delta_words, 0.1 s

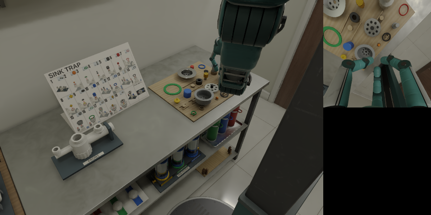R 266 593 898, 0 100 0, 75 0 -67, 21, tips 0 -19 152, 16 9 152, -16 9 152. Base. Camera 783, -1 68 73, 100 2 0

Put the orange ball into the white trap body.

R right 0 open 1t500500500i500500500m500500500 B505500479
